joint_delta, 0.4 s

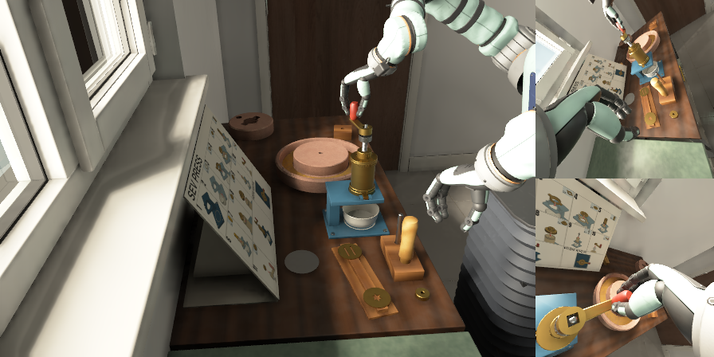R joints 132 43 -99 96 127 -112 159, 540 -67 269, 3 5 -100, 70 -71 -1, 13, tips 12 25 104, 17 50 105, 3 51 105. L joints 41 90 -6 107 139 -90 3, 467 331 252, 0 0 -100, -58 82 0, 25, tips 13 -20 104, 18 -58 105, 3 -58 105. Torso joints 181. Base. Camera 745 856 661, 0 -86 -52, -100 3 -5

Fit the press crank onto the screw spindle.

R492502504505487506490487t502520493i499487495m501495498 L500500500500500500500501t500499500i501499500m500500500 B500500500
